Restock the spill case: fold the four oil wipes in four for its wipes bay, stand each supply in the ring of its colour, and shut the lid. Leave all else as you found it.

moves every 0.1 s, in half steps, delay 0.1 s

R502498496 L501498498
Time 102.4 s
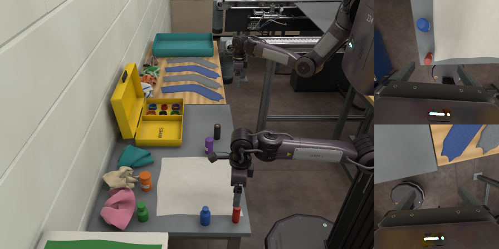C537 R567693604500600500516500599110e631640540 L540700420500600500515500599110e630647406

B503500501
B510501503
B519501506
B528502509
R494500499 L495504497 B536502512
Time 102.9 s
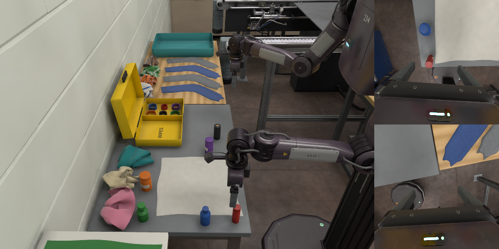C537 R560693603500600500514500599110e625640540 L535700419500600500514500599110e626647406

B542503514
L501500498 B545503515
B546503515
B545503515
B542503514
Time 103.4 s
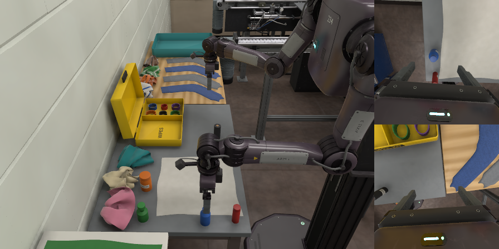C537 R527693599500600500509500600110e598640540 L513700414500600500509500600110e606647406

B536502512
B530502510
B522501507
B513501504
hold
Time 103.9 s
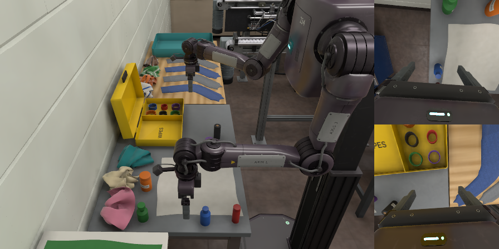C537 R504693596500600500505500600110e576640538 L498700410500600500505500600110e590647405

hold
R505496498
hold
hold
hold
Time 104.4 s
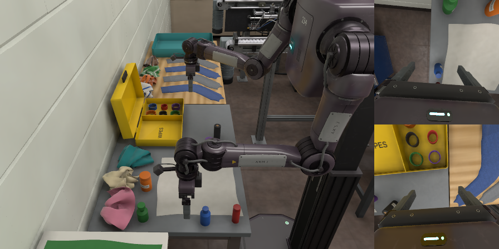C537 R505693595500600500505500600110e575640538 L498700410500600500505500600110e589647405

hold
hold
hold
hold
R493498483500506500500 L497498501500494500500
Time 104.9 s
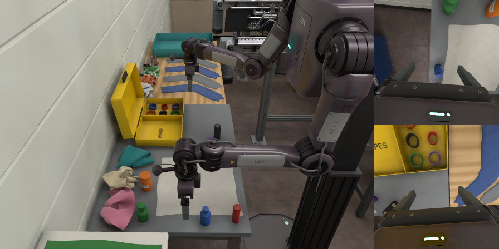C537 R505693595500600500505500600110e575640538 L498700410500600500505500600110e589647405

R482498464500514500493 L491496504500486500493
R472498445500522500500 L487496504500478500500
R470498440500524500500 L486496506500476500500
R482498460500516500500 L494496504500484500500
L500496500
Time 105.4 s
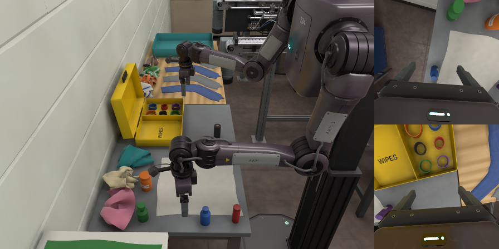C537 R498693584500600500521500598109e574640535 L495699411500600500489500599103e586647405

R502498496500502500496 L503498499502498501496
R491498478500510500500 L498496504502490501500
R478498451500520500500 L489496508500480500500
R480498456502516501500 L489498503500482500500
R492498480e487496498
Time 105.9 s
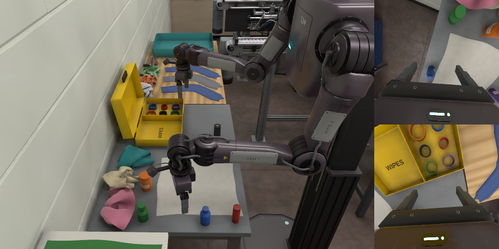C537 R495693577500600500531500595099e574641533 L493699413500600500478500598099e584646405

Re485494503
hold
R498498490500504500496 L501498503499496502496
R485498463500516500500 L493496505499484502500
R479500449500522500500 L488496505500480500500
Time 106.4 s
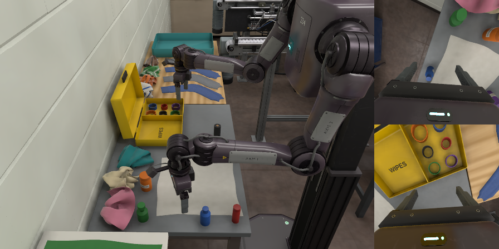C537 R494693575500600500535500594099e572640532 L493699413500600500473500596099e583646405

R486500466 L495500502500488500500
Re483492498 L500500500500496500500
R502498492499504502496 L502498501500496500496
R491498469500514500500 L495496504500486500500
R482500443500524500495e476492485 L489496508500476500496
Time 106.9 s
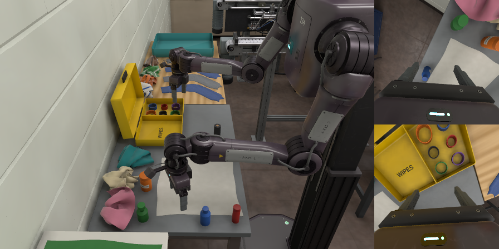C537 R490694567500600500545500589091e570640530 L491699414500600500463500593091e581646405

R476500432500528500500e468488479 L487498509502472501500
R480500429500528500496e467486476 L487500507502472501495
R484500431500528500500 L487498507500472500500
R487500433500528500496 L489498508500472500496
R490500432500528500500 L491498509499472502500
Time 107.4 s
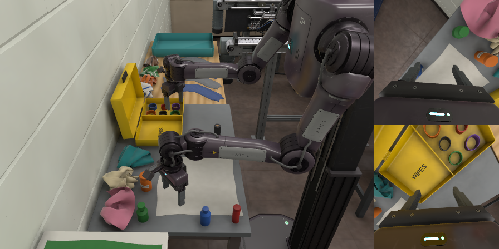C537 R484694549500600500567500574078e564638525 L487698416500600500440500580078e577645406

R493502431500528500495 L490498511499472502495
R494504425500528500500 L490500511500470500500
R494504419500528500495 L490502511500472500495
R495506417500528500500e492494462 L488504510500472500500
R495506414500528500495e494494459 L488504510500472500495
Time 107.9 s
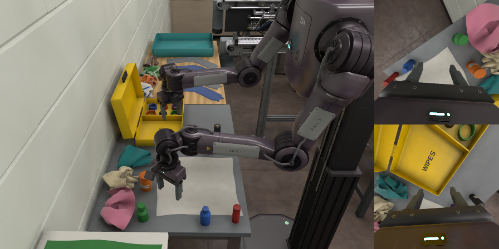C537 R482696528500600500585500553068e561636517 L483699420500600500420500560068e573644407

R497510413500528500500e494492454 L489504512500472500500
R497508422500526500500e494492459 L492506512500474500500
R499504454500516500500e502500483 L496502507499484502500
Re511508505 L501500503
Re515512514
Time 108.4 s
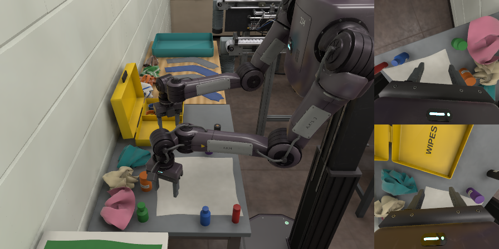C537 R480698510501600501594499534063e561636508 L480701422500600499409500542063e569642410

Re516510513
Re513508509
Re512508506
R502502483499506502495 L500502500502494501495
R499510450499518502500e496496478 L495506506502482501500
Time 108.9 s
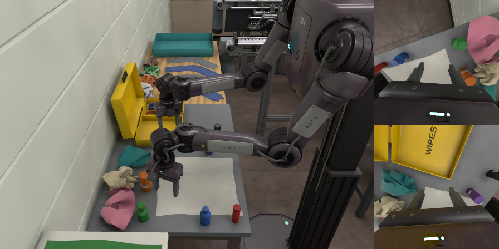C537 R480698510500600501594499534063e566639512 L480701422500600499409500542063e569642410

R498510443500520500500e492492476 L494506508500480500500
Re496496491
R502498496 L502500501500498500500
Re504504505
R503500495499502502495 L504500502500498500495
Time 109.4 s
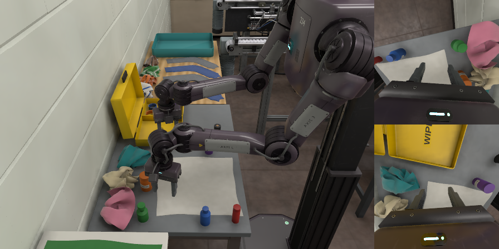C537 R479700502500600501597499524058e567639509 L479702423500600500405500532058e567642411

R500508473500514500500e496498491 L500504504500486500500
R499514454498522499500 L495510506500478500500
R500510469500514500500 L496508503500486500500
R501502489 L500500500
R503498499499502502495e500500504 L502498501499498502495
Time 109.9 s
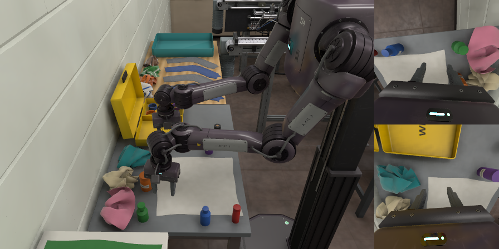C537 R479703495501600501599499514053e567639508 L478704424500600500402500522053e566641413

R504506488499512502500e497496496 L501504503499488502500
R503518477500522500500e488490485 L500512504500478500500
R500514478500516500500e488492487 L500510504500484500500
Re494498499 L500504500500494500500
R502498501500502500497 L503498499500498500497
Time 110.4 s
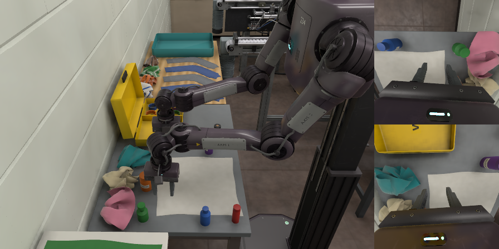C537 R479705491500600501600500502048e567638506 L478706425500600500401500511048e565640415

R504510500500506500500 L504506500500496500500
R504526497499512502500 L504520502500490500500
R502542496499510502500e488492494 L502538501500490500500
R501552498e483490498 L500552500
R502548501e482490500 L502548501e490494506
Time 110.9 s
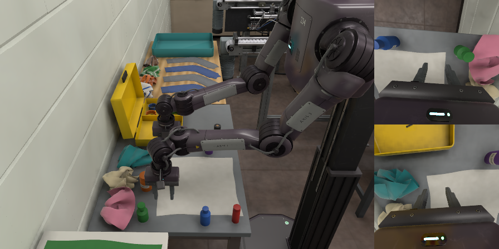C537 R479713491500600501600500496045e566638506 L478713425500600500400500505045e564639417

R503536499e483492498 L504536502e493498501
R503518499e487494500 L503520499e493498501
hold
R504498502500500500500 L503498499
hold
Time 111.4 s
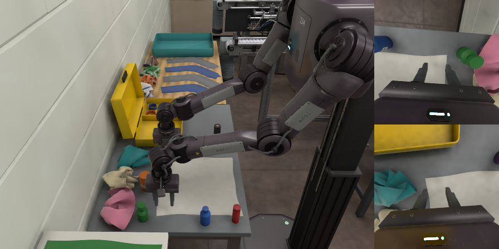C537 R478719491500600500600500496045e564637506 L478720425500600500400500505045e563639418

hold
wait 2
R504496500 L504496500
hold
hold
L503498499
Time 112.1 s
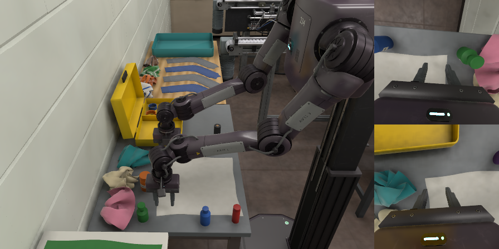C537 R479719491500600500600500496045e564637506 L478720425500600500400500505045e563639418

hold
R502500501 L503500499
R504506502 L502506501
R504512502 L502512501500498500500
R502520501 L502520501
R500526500 L502524501
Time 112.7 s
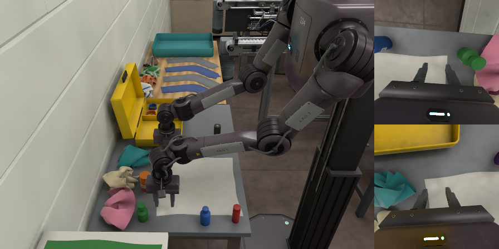C537 R479721491500600500600500496045e564637506 L478721425500600500400500504045e563639418

R502524501 L502522501
R501518503 L503520499502500501500
R501514503 L503514499
R504508502 L502506501
L502502501
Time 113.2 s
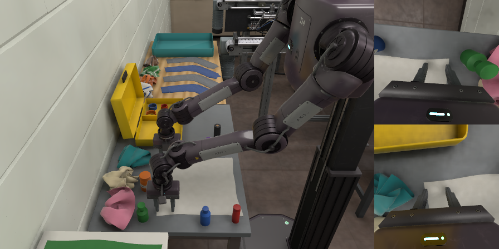C537 R478728491500600500600500496045e559634505 L478728425500600500400500504045e560637419

hold
hold
hold
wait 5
R504500502 L503500499
R504504502 L503504499
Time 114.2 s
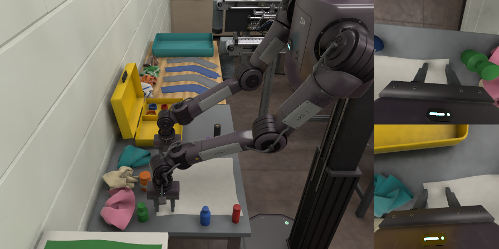C537 R478728491500600500600500496045e559634505 L478728425500600500400500504045e560637419

R503504499 L503504499
R503502499499500502494 L503504499499500502494
R504502500 L503504499
R504504502500500500493 L504506500500500500493
L503506499500500500504
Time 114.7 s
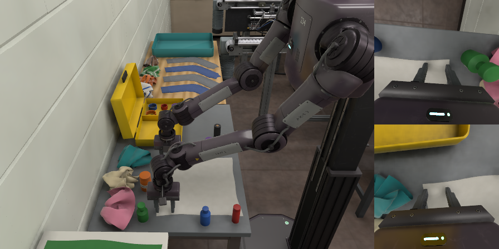C537 R479729491499600500600501496041e559634505 L478729425499600500400499504045e559637419

hold
R504506500
R504506500498500499494 L504504500500500500494
hold
hold
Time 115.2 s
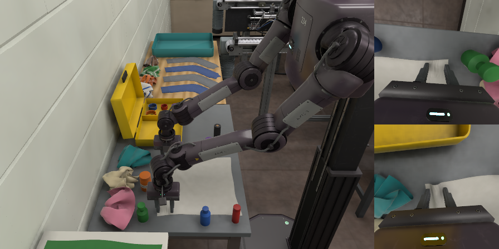C537 R478729491500600500600500496032e558633505 L478729425500600500400500504039e559636419

R506504501
hold
hold
R506502501500500500495 L503506499500500500494
L503504499
R504504502 L504504500
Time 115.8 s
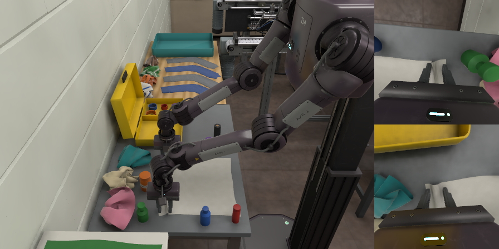C537 R478729491499600500600501496032e559633505 L478729425500600500400500504027e559636419

R504504502501500498500
R506504501
R506504501
R506504501500500500494 L504506500500500500494
hold
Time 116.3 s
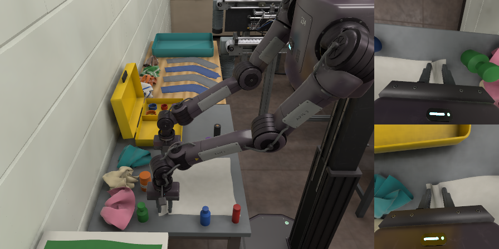C537 R478729491500600500600500496028e558633505 L478729425500600500400500504027e559636419

L504504500
R506506501
R506506501499500497494 L504504500500500500494
L504506500
R506504501500500500500
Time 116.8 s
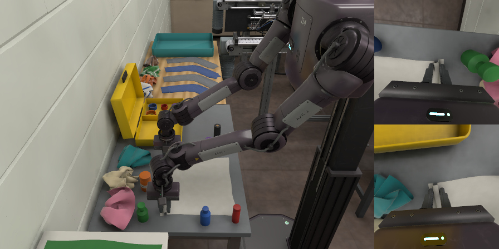C537 R478729491500600500600500496016e558633505 L478729425500600500400500504016e559636419

hold
R506506501500500500494 L504504500500500500494
hold
hold
hold
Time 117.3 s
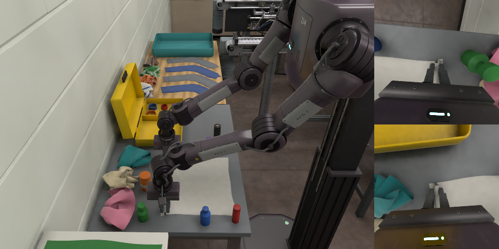C537 R478729491499600500600501496012e558633505 L478729425500600500400500504012e559636419

R506504501499500497495 L504506500500500500495
hold
R506506501500500500495 L504506500500500500495
R506506501500500500495 L504504500500500500495
R508506502500500500495 L505504498500500500495
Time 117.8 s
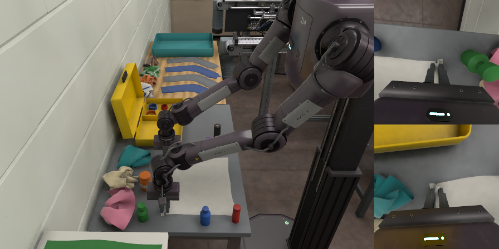C537 R478729491499600500600501496010e558633505 L478729425499600500400499504010e559636419

hold
L504506500
R506504501
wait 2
R511496501 L510496498
R517484502501500498500 L514486498501500498500
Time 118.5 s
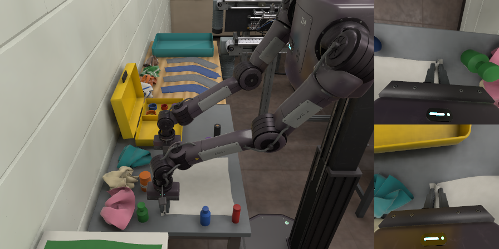C537 R478729491499600500600501496010e558633505 L478729425499600500400499504009e559636419

R521470502501500498500 L519472498
R524462501 L523460498e533518488
R527460500 L528460498499500502500e538520483
R528462498500500504500 L528462498500502504500
R527466500501500507500 L528464498501500507500
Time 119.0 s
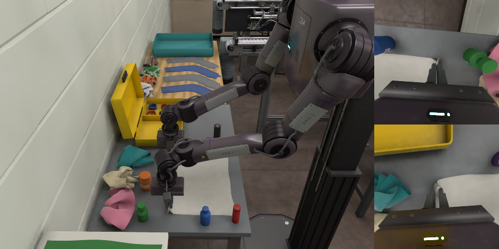C537 R483722491500600500600500496010e569640506 L482722425499600500400499504003e568641417

R529466501501500507500 L528466498501500507500
R530466502501500507500 L530468499499500506500
R531470500501500507500 L532470499499500506500
R534474499500500509500 L534472499500500509500
R534476499501502512500 L535474498501500512500
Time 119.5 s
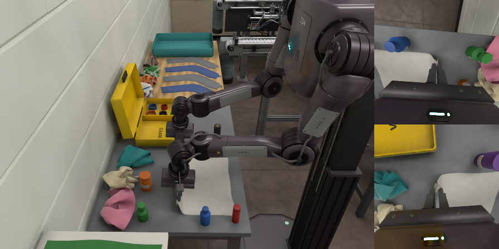C537 R491712491493600500600507496010e582645510 L490713424493600501400493504003e582646414

R536476500502500514500 L535476498500500513500
R537476499502500514500 L537478499501500516500
R538480499501500516500e552504534 L539480498501500516500
R539484502501500516500e553500536 L539482498501500516500
R540488500501500516500e551498533 L538488499501500516500
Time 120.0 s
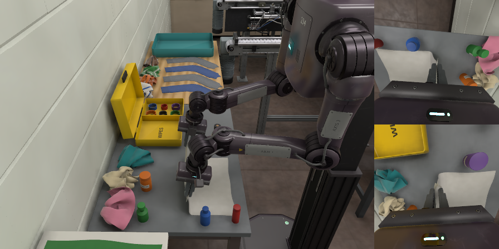C537 R501706491479598501598521496010e597647517 L500706424479598502402479504003e599647411

R537492499501500516500e547496531 L538494499501500516500
R537500499499500515500e544494529 L537500499499500515500
R538508499500500513500e542494528 L536506496500500513500e559484508
R538516499500500513500 L538514497500500513500e559482503
R537520499500500513500 L538522497500500513500e555480497
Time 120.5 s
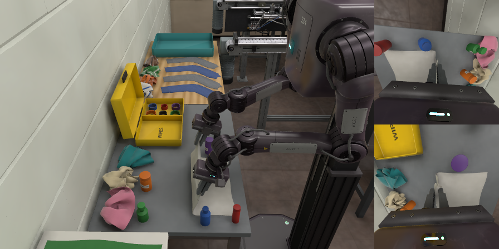C537 R511705490465594501594535496010e611646526 L510705424465594502406465504003e617643414

R536524500502502514500 L537526499500500513500e551480497
R537528499503500513500 L535526498502500514500e547480488
R534528499501500512500 L532526499502500514500e540482475
R531526500501500512500 L532528499501500512500e533484479
R531528500502500510500 L533528497500500509500
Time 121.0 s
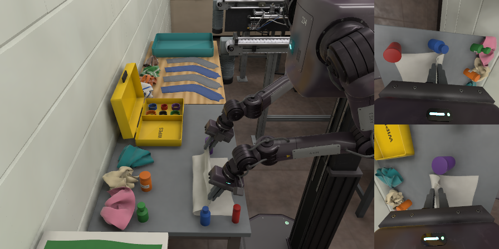C537 R520711490455589502589545496010e621643531 L519711423454589502411454504003e631638411

R530530498500500509500 L530528498500500509500
R530530499500500509500 L530530499500500509500
R530530499501500507500 L529532497501498507500
R525528499501500507500 L526530498501500507500
R521526499499500506500 L521526498499500506500
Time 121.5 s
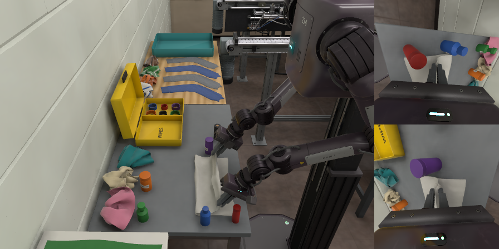C537 R528719490447585502585553497010e626641533 L527720423447585503415447504003e637634410

R515520501500500504500 L514520498500500504500
R511514501 L512514499501500503500
hold
hold
R502500501 L501500498
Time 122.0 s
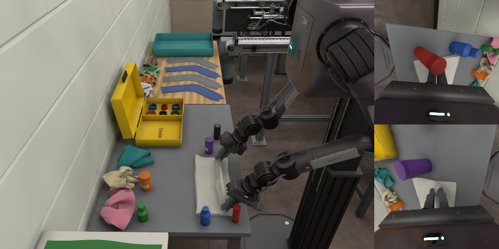C537 R532725490444583502583556497010e628640532 L531725423443582503418443503003e639633409

hold
R502500501500500500508
R502498501 L504498500
R502496501500500500510 L510498498499500502506
R502494501 L516496499
R503492499499500502505 L520494501500500500518
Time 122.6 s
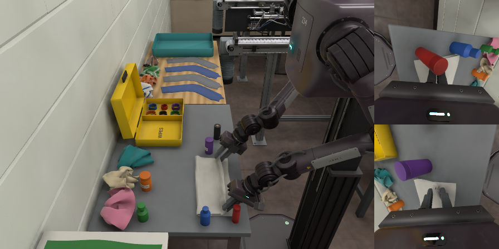C537 R532725490444583502583556497020e628640532 L532725422443582503418443503003e639633409

R508492497 L521492499
R514494498 L521492499500500500522
R519494498 L518492500
R523494498e507494508 L519494498
R525496499 L521496499
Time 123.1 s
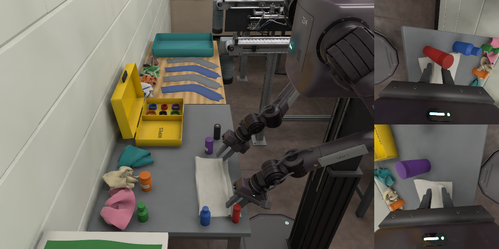C537 R535723490443582502582557496025e630639533 L538723422443582503418443503025e643630409

R525498499 L522496500
R525496499 L522496500
R526496498 L521496499
R526496498 L521498499
R523496498 L519498498
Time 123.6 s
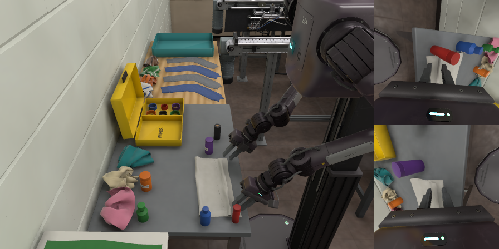C537 R542722489443582502582557496025e634637535 L543722422443582503418443503025e647626408

R521498499 L519498498e512490490
R518496500 L516496499
R516494499 L512494499
R514494498 L510492498
R512492499 L509490500
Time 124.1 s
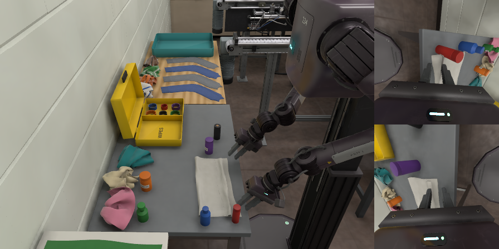C537 R547721489443582502582557496025e638635536 L548721422443582503418443503025e650623407

R509488500 L509488500
R510484498 L509486500
R512482499 L507482499
R509480500e505494507 L507480499
R507478499e503494508 L507478499
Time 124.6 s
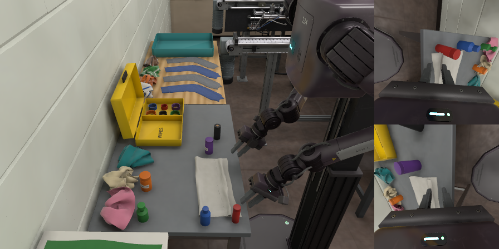C537 R550717489443582502582557496025e640633537 L550717422443582503418443503025e653620407

R507476499e506494505 L505476498
R507474499e507494504 L503474499
R504474500e505494503 L502474501
R502476501e505494503 L502476501
R503480499e504496500 L502482501
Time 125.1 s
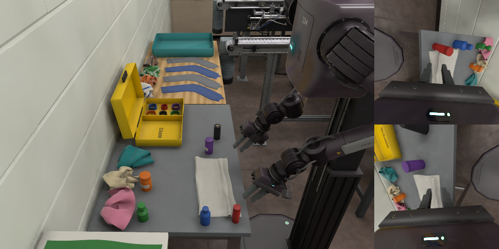C537 R552710489443582502582557496025e642631539 L551710422443582503418443503025e656616407

R501486498e503498499 L500486500
R500492500e498500499 L501492498
hold
hold
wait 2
R498500499
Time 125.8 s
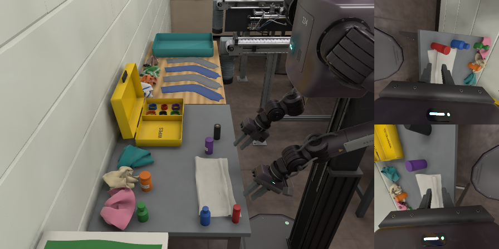C537 R552708489443582502582557496025e643630540 L551708422443582503418443503025e657615406

R496502498 L497500501
hold
hold
hold
R492500498501500494500 L490502502499500493500
R482502495501500485497 L478504504500500487497
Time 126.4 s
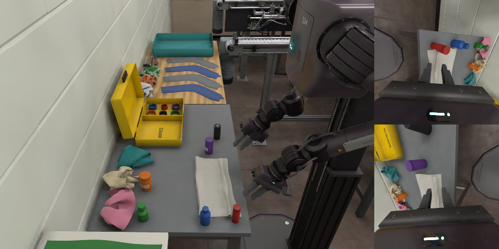C537 R552708489443582502582557496025e642630540 L551708422443582503418443503025e657615407

R472506493499500479500 L466506505499500479500
R466508492499500475500 L461510505498500474500
R465512493499500470500 L462512508498500472500
R470514493499500470495 L464514509499500470496
R474514494500500473500 L469514509499500470500
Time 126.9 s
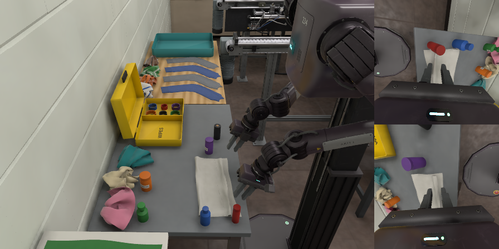C537 R544710487461592502592539496022e635637532 L543710423460592502408460504022e647627412

R474514494500500473500 L473516509498500472500
R474516494498500472500 L475518505498500472500
R476518494498500474500 L478520504498500472500
R479526494498500477500 L479526505498500477500
R480532494499500479497 L482532504499500479497
